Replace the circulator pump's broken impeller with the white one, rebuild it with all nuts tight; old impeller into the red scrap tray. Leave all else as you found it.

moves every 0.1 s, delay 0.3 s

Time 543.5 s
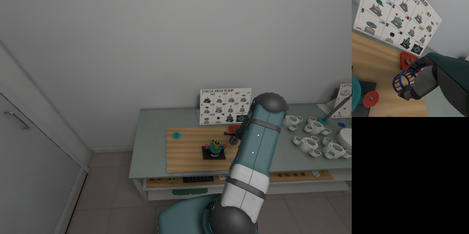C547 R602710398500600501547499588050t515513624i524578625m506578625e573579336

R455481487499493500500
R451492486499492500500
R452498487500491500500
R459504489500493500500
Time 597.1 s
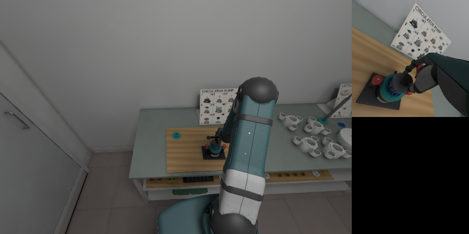C547 R569701388500600501529499596007t503531625i529561625m507544575e557565333

Rt513517495i495485495
Rt510518494
Rt503500499i497501500
Rt502497499i499503500
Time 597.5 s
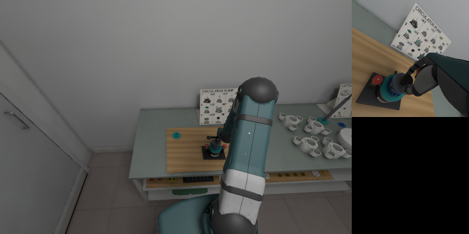C547 R569702388500600501529499596014t512526625i519566625m507544576e557565333

Rt501496500i499505500
Rt497497500i502503500
Rt489500500i509501500
Rt483504500i515496500
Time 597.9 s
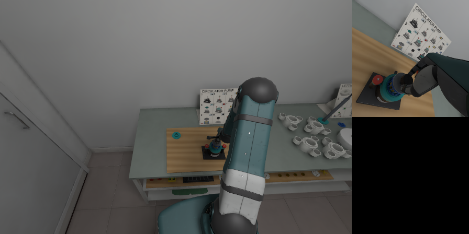C547 R569702388500600501529499596018t516524624i515569625m507545576e557565333

Rt483508500i516492500
Rt491510500i510491500
Rt502513499i500488498
Rt511516499i493485496
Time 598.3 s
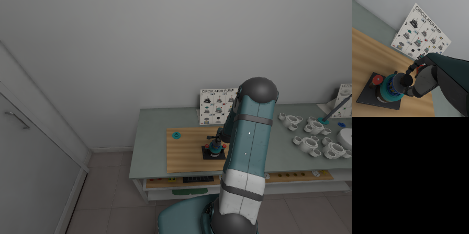C547 R569702388500600501529500596018t504524624i526569625m507545576e557565333

Rt513515498i491484495
Rt514509499i492488496
Ri492488495
Rt515510498i491488495
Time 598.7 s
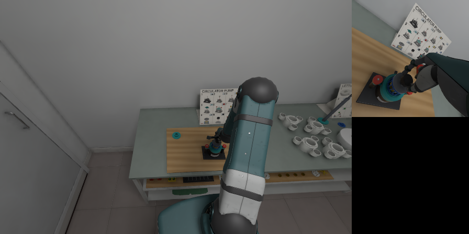C547 R569702388500600501529500596004t499534624i532560625m507545576e557565333

Rt515512496i492488494
Rt515513495i492487494
Rt514515495i492486494
Rt513516495
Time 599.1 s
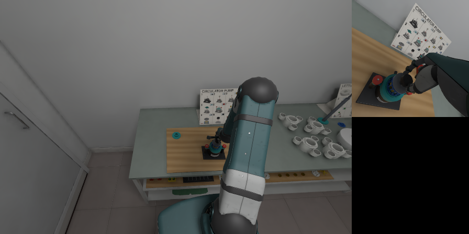C547 R569702388500600501529500596009t503530625i528562625m507545576e557565333

Rt512518495i496484495
Ri499484495
Rt503499499i497502500
Rt502496499i498505499
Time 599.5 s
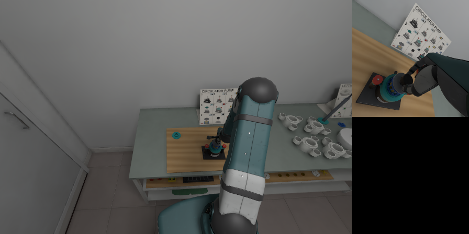C547 R569702388500600501529499596014t512526625i518566625m507545576e557565333

Rt500496499i500505499
Rt493498500i506502500
Rt485502500i513498500
Rt482507500i517493500
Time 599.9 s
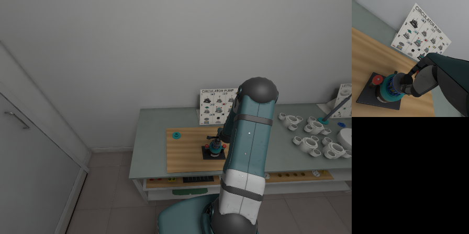C547 R569702388500600501529500596018t516524624i515569625m507545576e557565333

Rt487509500i513491500
Rt497511500i504490499
Rt507514499i495486497
Rt512516498i490484495
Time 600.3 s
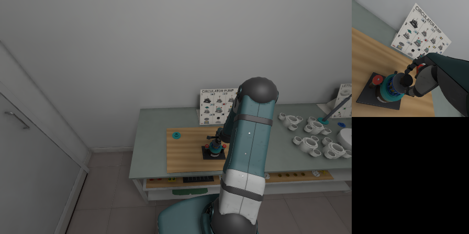C547 R569702388500600501529500596015t501526624i530567625m507545576e557565333

Rt514510499i492488496
Ri492488496
Rt515510498i493488495
Rt514512497i492488495
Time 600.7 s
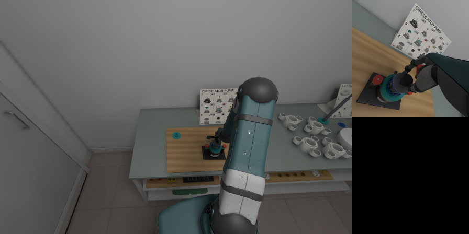C547 R569702388500600501529500596004t500534624i531560625m507545576e557565333

Rt515513496i492487494
Rt515514495i492487494
Rt514516494i493485494
Rt512517494i494485494
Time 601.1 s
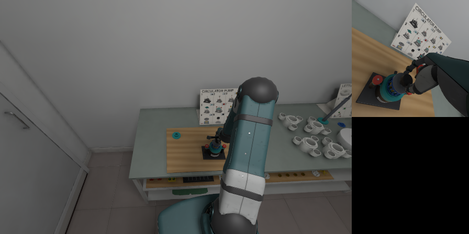C547 R569702388500600501529500596010t505529625i527563625m507545576e557565333

Rt510518494i497484495
Rt503500500i497501500
Rt501497499i499504500
Rt500496500i499505500
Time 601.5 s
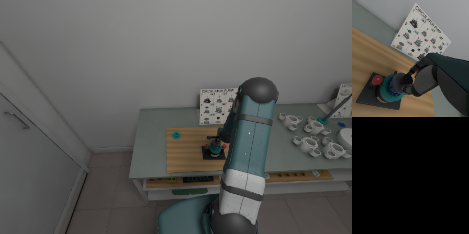C547 R569702388500600501529499596014t515526624i516566625m507545576e557565333

Rt496497500i504503500
Rt488500500i511500500
Rt483505500i517495500
Rt483509500i515492500
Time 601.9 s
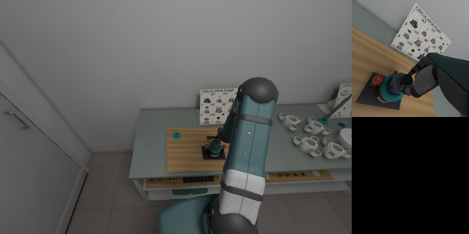C547 R569702388500600501529500596020t516523624i514570625m507545576e557565333

Rt492510500i507490500
Rt504513499i498487498
Rt512516498i492484495
Rt515511499i492487495
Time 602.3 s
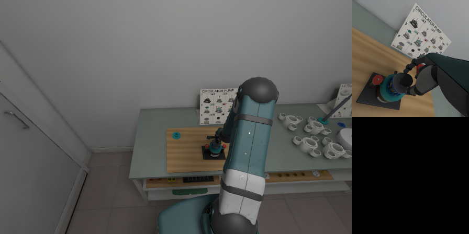C547 R569702388500600501529500596013t498527625i532565625m507545576e557565333

hold
Rt515509498i492488495
Ri491488495
Rt515512496i491488494
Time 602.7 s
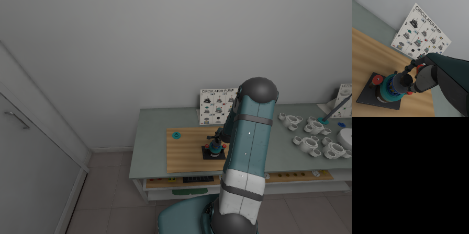C547 R569702388500600501529500596004t500533624i531560625m507545576e557565333

Rt514514495i491487494
Rt514515495i493486494
Rt513517495i494485495
Rt511518494
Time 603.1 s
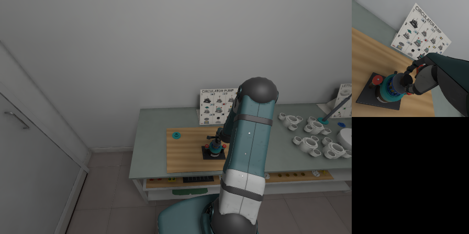C547 R569702388500600501529500596011t506528625i525564625m507545576e557565333

Rt505500499i497501500
Rt502498499i499503500
Rt501496500i499505500
Rt498497500i501504500
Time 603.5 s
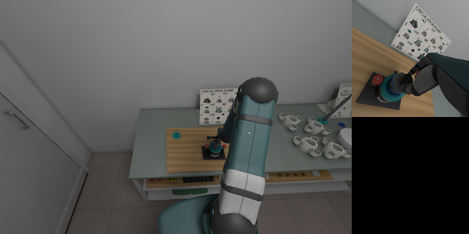C547 R569702388500600501529500596014t516526625i515566625m507545576e557565333

Rt491499500i508501500
Rt484503500i515496500
Rt482508500i516492500
Rt489510500i511491500
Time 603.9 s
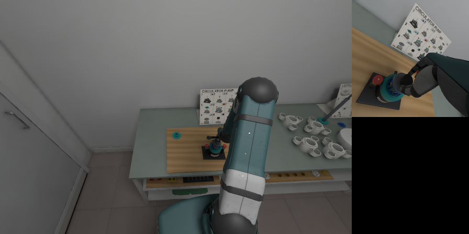C547 R569702388500600501529500596021t516522624i515571625m507545576e557565333

Rt499512499i501489498
Rt509515498i494486496
Rt513516498i491484495
Rt514510499i492488496
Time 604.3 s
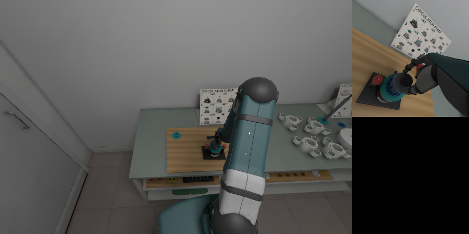C547 R569702388500600501529500596009t497530624i533563625m507545576e557565333

Rt514509499
Rt515510498i492488495
Rt515512497i492488494
Rt515513496i492487494
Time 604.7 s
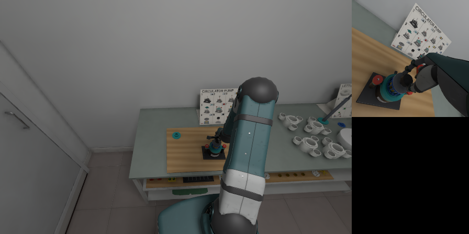C547 R569702388500600501529500596005t501533624i530561625m507545576e557565333

Rt515514495i492486494
Rt514516494i493485494
Rt512517494
Rt510518494i498484495
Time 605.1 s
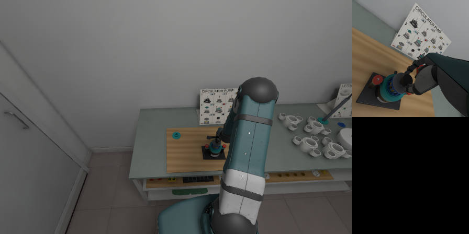C547 R569702388500600501529500596012t507528625i524564625m507545576e557565333

Rt503499500i498502500
Rt501496500i498505500
Rt500496500
Rt494498500i505503500
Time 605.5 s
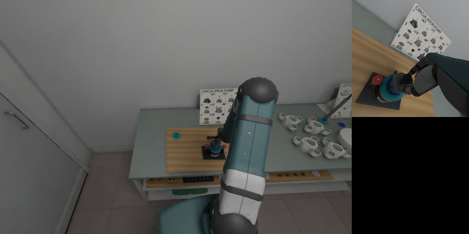C547 R569702388500600501529500596014t516526624i515566625m507545576e557565333

Rt487501500i513499500
Rt482506500i517494500
Rt484509500i514492500
Rt494511499i505490499
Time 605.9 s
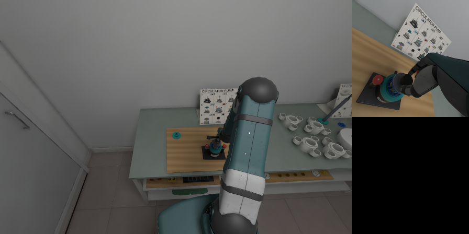C547 R569702388500600501529500596021t514522624i517571625m507545576e557565333

Rt506514499i496487497
Rt513516498i491484495
Rt515510499i492487496
hold
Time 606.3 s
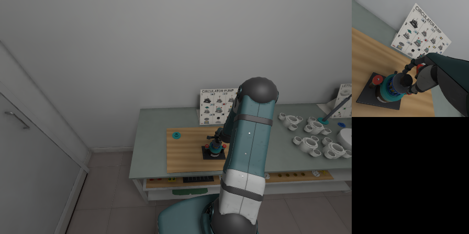C547 R569702388500600501529500596006t497532624i532562625m507545576e557565333

Rt515510498i493488495
Rt514511497i492487494
Rt514512496i491487494
Rt515514495i492487494
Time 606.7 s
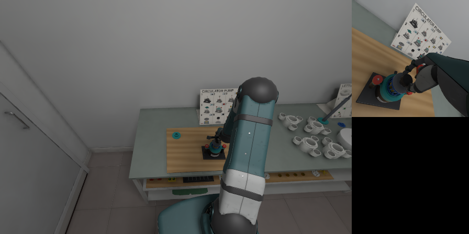C547 R569702388500600501529500596006t502532625i530561625m507545576e557565333

Rt515515495i493486495
Rt513517495i494485495
Rt511518495
Rt505500500i497501500
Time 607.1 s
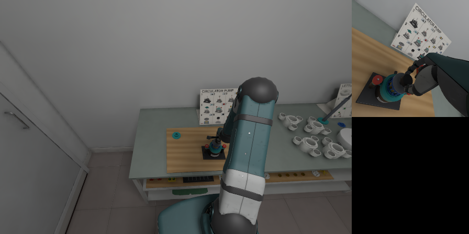C547 R569702388500600501529500596013t508527624i522565625m507545576e557565333

Rt502497499i499503500
Rt501496499i499505500
Rt497497499i502503499
Rt490500500i510501500
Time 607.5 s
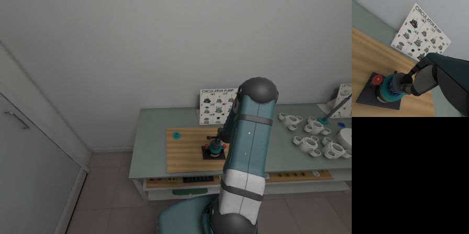C547 R569702388500600501529499596016t516525625i515567625m507545576e557565333

Rt483504500i516496500
Rt483508500i517492500
Rt490510500i509491500
Rt501513500i499488498
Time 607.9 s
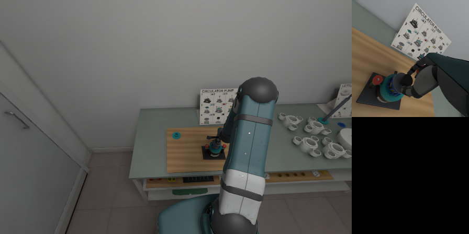C547 R569702388500600501529500596020t510522624i520571625m507545576e557565333

Rt510516499i492485496
Rt513515498i491484495
Rt514509499i492488496
Rt515509499
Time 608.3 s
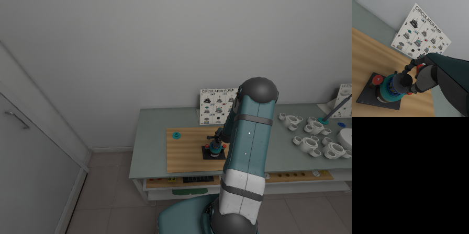C547 R569702388500600501529500596004t499533624i532560625m507545576e557565333

Rt515510498i492488495
Rt515512496i492488494
Rt515513495i492487494
Rt514515495i492486494
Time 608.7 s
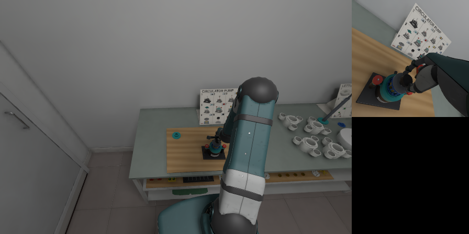C547 R569701388500600501529499596007t502531625i529561625m507545576e557565333

Rt514516495
Ri496484495
hold
Rt503499499i497502500
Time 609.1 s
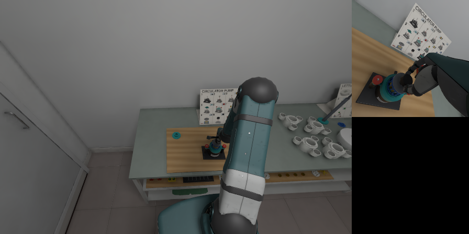C547 R569702388500600501529499596014t510527625i520565625m507545576e557565333

Rt502496499i499505500
Rt500496499
Rt493498500i506502500
Rt485502500i513498500
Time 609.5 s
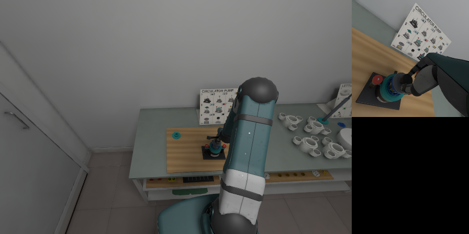C547 R569702388500600501529499596016t516525624i515567625m507545576e557565333

Rt482507500i517493500
Rt487510500i513492500
Rt497511500i504490499
Rt507514499i495486497
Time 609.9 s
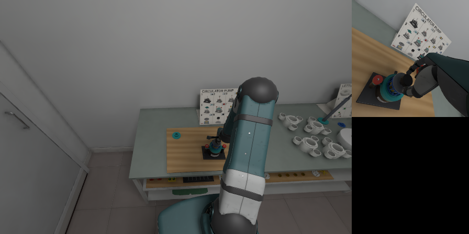C547 R569702388500600501529500596019t506523624i524570625m507545576e557565333

Rt512516498i491484495
Rt514510499i492487495
Ri492488495
Rt515510498i492488495
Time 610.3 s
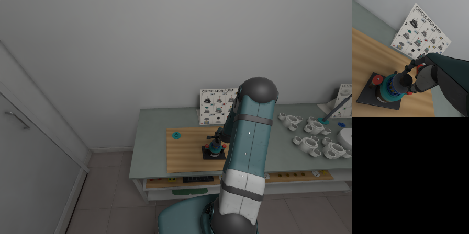C547 R569702388500600501529500596004t499533624i532560625m507545576e557565333

Rt515511497i492488494
Rt515513496i492487494
Rt514514495i492486494
Rt514516495i493486495
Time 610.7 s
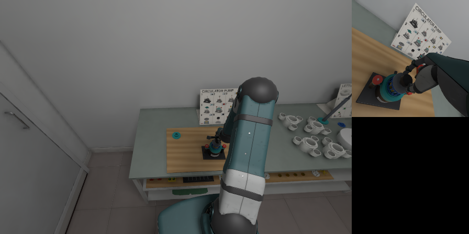C547 R569702388500600501529500596008t503530625i528562625m507545576e557565333

Rt512517494i494484494
Rt510518494i497484495
Rt504500499i497501500
Rt502497499i499504500
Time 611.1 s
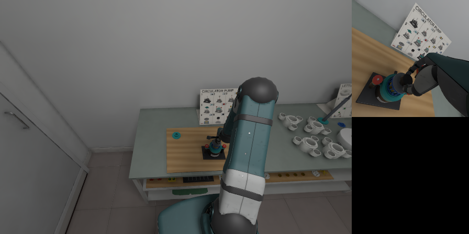C547 R569702388500600501529500596014t512526625i519566625m507545576e557565333

Rt500496500i499505500
Rt496497500i504503500
Rt488500500i511500500
Rt482505500i516495500
